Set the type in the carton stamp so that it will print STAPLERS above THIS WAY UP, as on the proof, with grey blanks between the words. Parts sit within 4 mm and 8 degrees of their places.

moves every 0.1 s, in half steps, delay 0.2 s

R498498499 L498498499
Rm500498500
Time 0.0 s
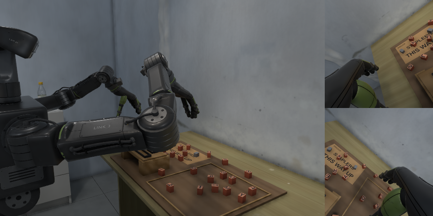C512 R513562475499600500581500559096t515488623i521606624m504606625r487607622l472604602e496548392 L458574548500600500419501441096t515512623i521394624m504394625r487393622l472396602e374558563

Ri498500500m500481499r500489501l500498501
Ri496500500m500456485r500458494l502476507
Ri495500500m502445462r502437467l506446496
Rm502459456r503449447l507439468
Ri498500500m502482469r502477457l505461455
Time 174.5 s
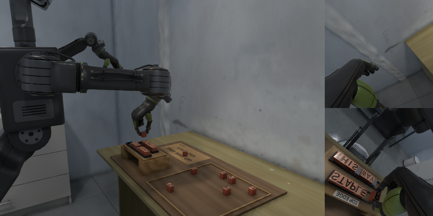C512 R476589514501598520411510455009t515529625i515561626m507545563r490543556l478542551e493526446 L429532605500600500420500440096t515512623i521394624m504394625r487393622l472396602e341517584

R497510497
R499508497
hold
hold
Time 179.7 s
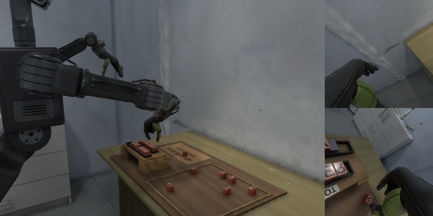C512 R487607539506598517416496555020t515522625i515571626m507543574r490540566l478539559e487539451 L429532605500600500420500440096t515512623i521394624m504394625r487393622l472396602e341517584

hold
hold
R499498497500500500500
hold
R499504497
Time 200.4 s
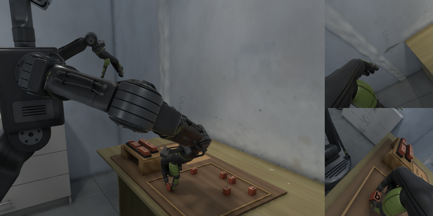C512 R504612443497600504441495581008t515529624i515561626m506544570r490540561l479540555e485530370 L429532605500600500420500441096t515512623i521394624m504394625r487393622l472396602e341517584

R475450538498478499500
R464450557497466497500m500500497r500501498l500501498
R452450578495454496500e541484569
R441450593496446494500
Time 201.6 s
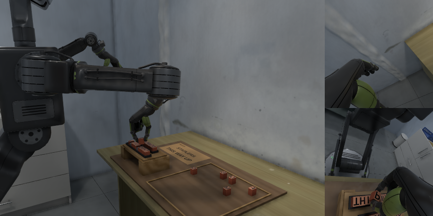C512 R475588492507600500400507495008t515530624i516561626m507545563r490542556l478542551e499524420 L429532605500600500420500440096t515512623i521394624m504394625r487393622l472396602e341517584

R447504578502452494500
R459506559503462497500
R473510539503474497500
R485512524503484497500
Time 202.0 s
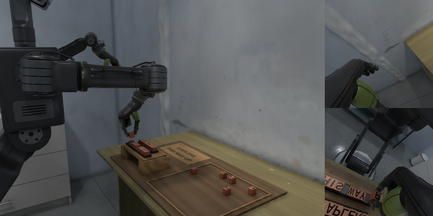C512 R463588512510599505410511457008t515530624i516561626m507545563r490542556l478542551e491524449 L429532605500600500420500440096t515512623i521394624m504394625r487393622l472396602e341517584

R493514508
R497512501501498498500
R499506497
hold
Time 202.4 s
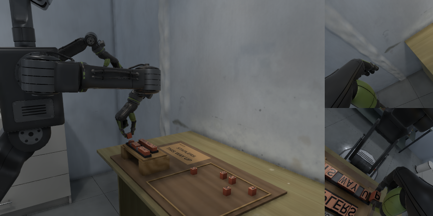C512 R460592517511599507415513448008t515530624i516561626m507545563r490542556l478542551e486526458 L429532605500600500420500441096t515512623i521394624m504394625r487393622l472396602e341517584

hold
hold
R503506497501502503500
R504514495501504503500e501504498
R505514491
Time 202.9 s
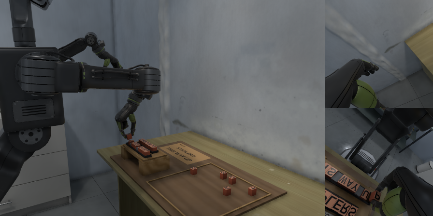C512 R460592517511599507415513448008t515530624i516561626m507545563r490542556l478542551e486527458 L429532605500600500420500441096t515512623i521394624m504394625r487393622l472396602e341517584

R505508491
R503508493
R500508494
R500506496
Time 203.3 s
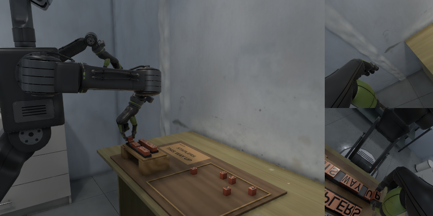C512 R461595516510599507414512450008t515530624i516561626m507545563r490542556l478542551e487527457 L429532605500600500420500441096t515512623i521394624m504394625r487393622l472396602e341517584

R499504497
R497502497499500502500
R496500494499500504500
R499502497495500509500
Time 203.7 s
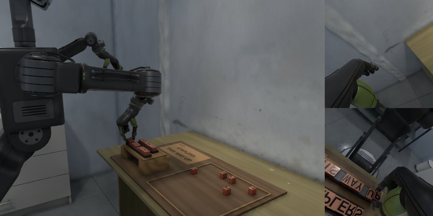C512 R461597516510599507414512450008t515530624i516561626m507545563r490542556l478542551e486528457 L429532605500600500420500441096t515512623i521394624m504394625r487393622l472396602e341517584

R504504501493500514500t503511498r500501500
R506504502491500518500
R506504502489500517500
R504502501
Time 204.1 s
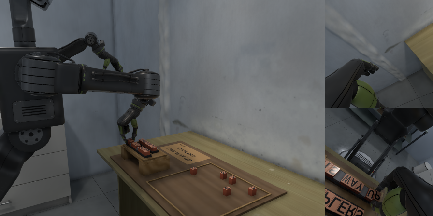C512 R461598516503600503414505450009t515529624i516561626m507545563r490543556l478542551e485531458 L429532605500600500420500441096t515512623i521394624m504394625r487393622l472396602e341517584

R501500498499500504500
hold
hold
hold
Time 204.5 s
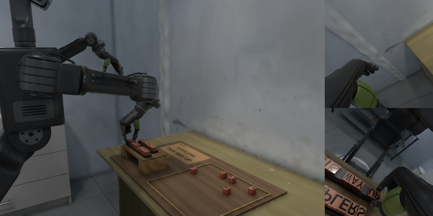C512 R461598516494600498414494450008t516530625i516561626m507545563r490543556l478542551e482533461 L429532605500600500420500441096t515512623i521394624m504394625r487393622l472396602e341517584

hold
R499500497t500506499i500494499
Rt500499500i500499500
Rt500498500i500502500
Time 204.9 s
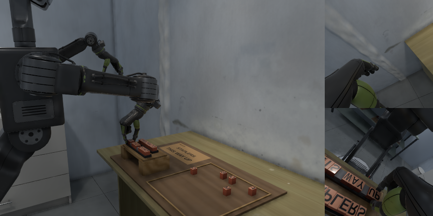C512 R461598516495600499414495450009t516530625i516562626m507545563r490543556l478542551e482533461 L429532605500600500420500441096t515512623i521394624m504394625r487393622l472396602e341517584

R501496498t500496500i500504500
R501486498t500493499i500508499m500500502r500499502l500499501
R499474497t500495499m500497504r500500504l501497503
R497464497t500498500i500504500m500500507r500499504l500499504
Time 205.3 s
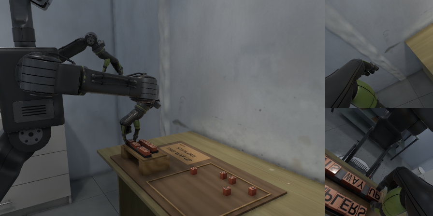C512 R461598516495600499414495450013t516526625i515565626m507545563r490543556l478542551e482533461 L429532605500600500420500441096t515512623i521394624m504394625r487393622l472396602e341517584

R500456496t500496500i500505500m500500506r500497504l500499503
R502448494501502498500t500491500i500509500m500500506r500498504l500499506
R505444493500504500500m500499505r500499505
R511438487500508500500
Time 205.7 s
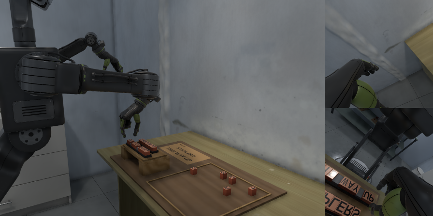C512 R462589516495600499413495450024t516519624i515574626m507544571r490540562l478540556e485529459 L429532605500600500420500441096t515512623i521394624m504394625r487393622l472396602e341517584

R516436480501512498500t500498500l501500501
R522434476501518498500r500500501e525462469
R528434472501522498500
R532434471499522497500
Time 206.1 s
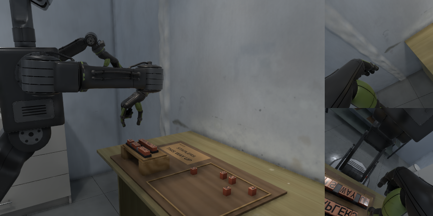C512 R465577513496600499410496456032t515514624i515579626m507543574r490540565l479539559e488524455 L429532605500600500420500440096t515512623i521394624m504394625r487393622l472396602e341517584

R532436471499522497500
R532440471501522498500
R529442473501522498500e515468461
R524448475499520497500e510466467
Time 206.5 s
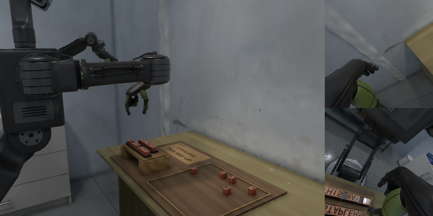C512 R472563508499600500404498472032t515514624i515579626m507543574r490540566l479539559e493516446 L429532605500600500420500441096t515512623i521394624m504394625r487393622l472396602e341517584

R520452480499516497500
R514462486501510498500
R508472490500504500500
R503484493500502500500
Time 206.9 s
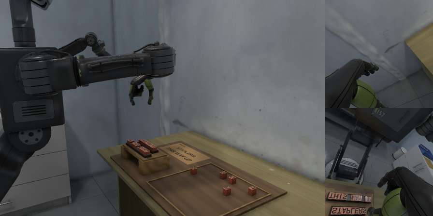C512 R477552503500600500401500485032t515514624i515579626m507543574r490540566l479539559e496510438 L429532605500600500420500441096t515512623i521394624m504394625r487393622l472396602e341517584

hold
R499498497
hold
hold
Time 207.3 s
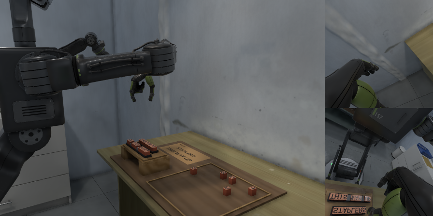C512 R478549503500600500401500487032t515514624i515579626m507543574r490540566l479539559e496508436 L429532605500600500420500440096t515512623i521394624m504394625r487393622l472396602e341517584

hold
hold
hold
hold
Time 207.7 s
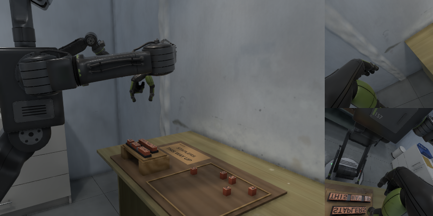C512 R478549503500600500401500487032t515514624i515579626m507543574r490540566l479539559e496508437 L429532605500600500420500441096t515512623i521394624m504394625r487393622l472396602e341517584

hold
hold
hold
hold
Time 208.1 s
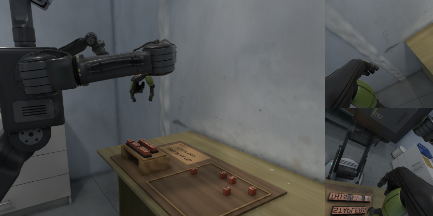C512 R478549503500600500401500487032t515514624i515579626m507543574r490540566l479539559e496508437 L429532605500600500420500441096t515512623i521394624m504394625r487393622l472396602e341517584

done
